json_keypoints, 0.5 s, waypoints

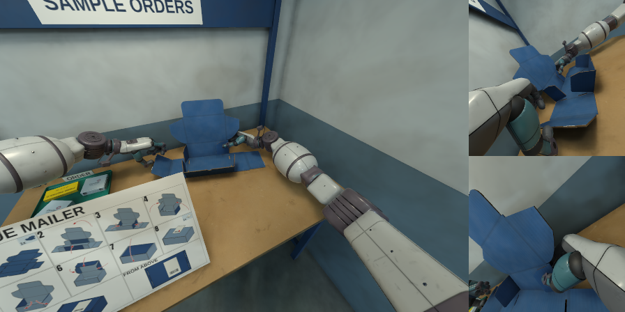R 921 92 59, -31 90 -30, 95 29 -11, 0, tips 21 53 152, 30 76 152, 7 71 154. L 790 411 60, 27 -29 -92, -61 69 -40, 26, tips 24 -26 132, 25 -91 135, 9 -54 93. Base. Head 3 40. Camera 224 4 568, 77 4 -64, 5 -100 0
{"right": {"points": [958.6, -16.2, 96.0, 911.4, 88.8, 60.5, 930.8, 94.8, 58.3], "thumb": [20.9, 53.1, 151.6], "index": [30.1, 76.4, 152.4], "middle": [6.6, 71.4, 153.6]}, "left": {"points": [758.4, 446.0, 169.9, 776.5, 426.5, 50.6, 804.5, 395.0, 68.9], "thumb": [24.3, -26.3, 131.7], "index": [24.9, -91.2, 134.7], "middle": [8.9, -54.2, 92.9]}, "base": [0.0, 0.0, 0.000], "head": [0.051, 0.698]}

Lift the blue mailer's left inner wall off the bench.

{"right": {"points": [957.2, -11.1, 94.0, 909.7, 93.8, 58.9, 928.6, 99.8, 56.8], "thumb": [17.7, 74.3, 141.7], "index": [29.0, 63.2, 147.8], "middle": [7.0, 60.1, 148.5]}, "left": {"points": [754.1, 465.1, 175.3, 775.0, 438.4, 57.9, 799.2, 405.7, 78.5], "thumb": [24.8, -26.0, 133.7], "index": [24.9, -90.6, 135.0], "middle": [8.9, -54.2, 93.0]}}
